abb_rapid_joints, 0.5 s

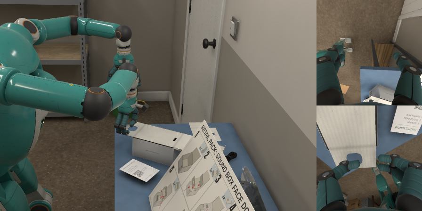R joints 89 39 -74 97 -96 86 16, 449 -39 93, 0 1 -100, -50 -87 -1, 38, tips 0 -28 129, 12 26 130, -12 27 130. L joints 57 75 -41 108 85 -94 -135, 437 331 121, 0 -1 -100, 100 2 0, 118, tips 0 68 146, 12 -67 147, -12 -67 147. Torso joints 471. Base. Camera 420 -1280 834, 10 88 -46, 100 -9 4
T_ROB_R: MoveAbsJ [88.7,38.7,-73.5,97.1,-96.0,85.8,16.2], vmax, fine, tool0;
T_ROB_R: g_MoveTo 37.8;
T_ROB_R: Set_thumb [0.0,-28.3,129.5];
T_ROB_R: Set_index [11.5,26.4,130.3];
T_ROB_R: Set_middle [-11.5,26.9,130.4];
T_ROB_L: MoveAbsJ [57.1,75.0,-40.7,108.1,84.7,-93.9,-135.4], vmax, fine, tool0;
T_ROB_L: g_MoveTo 118.0;
T_ROB_L: Set_thumb [0.0,68.1,145.6];
T_ROB_L: Set_index [11.5,-67.1,146.8];
T_ROB_L: Set_middle [-11.5,-66.8,146.6];
Set_torso [470.5];
Set_base [0.0,0.0,0.0];

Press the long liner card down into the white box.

T_ROB_R: MoveAbsJ [90.8,39.6,-71.9,97.8,-93.6,88.0,16.5], vmax, fine, tool0;
T_ROB_R: g_MoveTo 38.1;
T_ROB_R: Set_index [11.5,25.8,130.2];
T_ROB_R: Set_middle [-11.5,26.3,130.3];
T_ROB_L: Set_thumb [0.0,67.8,146.1];
T_ROB_L: Set_index [11.5,-67.1,147.0];
T_ROB_L: Set_middle [-11.5,-66.5,146.8];
